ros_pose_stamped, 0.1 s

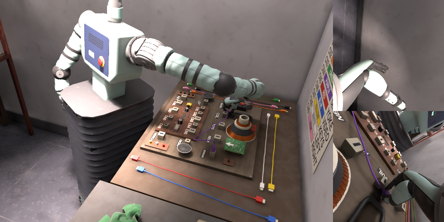R 432 -386 833, 18 10 -98, -47 88 0, 3, tips 12 28 104, 13 50 105, 5 37 60. L 53 303 648, 94 1 35, -27 -61 74, 81, tips 13 10 103, 18 -89 104, 3 -90 105. Base. Camera -553 -1070 1613, 53 63 -56, 78 -62 4
right_pose: {position: {x: 0.4321, y: -0.3860, z: 0.8327}, orientation: {x: -0.243, y: 0.965, z: 0.024, w: 0.099}}
right_gripper: {position: 0.0028}
right_thumb: {thumb_x: 0.0123, thumb_y: 0.0281, thumb_z: 0.1043}
right_index: {index_x: 0.0131, index_y: 0.0504, index_z: 0.1051}
right_middle: {middle_x: 0.0055, middle_y: 0.0366, middle_z: 0.0596}
left_pose: {position: {x: 0.0530, y: 0.3026, z: 0.6478}, orientation: {x: 0.511, y: 0.255, z: 0.738, w: 0.359}}
left_gripper: {position: 0.0806}
left_thumb: {thumb_x: 0.0127, thumb_y: 0.0104, thumb_z: 0.1033}
left_index: {index_x: 0.0178, index_y: -0.0891, index_z: 0.1042}
left_middle: {middle_x: 0.0034, middle_y: -0.0896, middle_z: 0.1052}
base: {forward: 0.0000, left: 0.0000, turn_left: 0.000}

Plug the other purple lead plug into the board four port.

right_pose: {position: {x: 0.4306, y: -0.3861, z: 0.8518}, orientation: {x: -0.243, y: 0.965, z: 0.025, w: 0.099}}
right_gripper: {position: 0.0006}
right_thumb: {thumb_x: 0.0135, thumb_y: 0.0421, thumb_z: 0.0997}
right_index: {index_x: 0.0149, index_y: 0.0382, index_z: 0.1005}
right_middle: {middle_x: 0.0055, middle_y: 0.0366, middle_z: 0.0572}
left_pose: {position: {x: 0.0529, y: 0.3027, z: 0.6478}, orientation: {x: 0.511, y: 0.256, z: 0.738, w: 0.360}}
left_thumb: {thumb_x: 0.0127, thumb_y: 0.0102, thumb_z: 0.1033}
left_index: {index_x: 0.0178, index_y: -0.0890, index_z: 0.1043}
left_middle: {middle_x: 0.0034, middle_y: -0.0894, middle_z: 0.1053}
base: {forward: -0.0001, left: 0.0000, turn_left: 0.000}
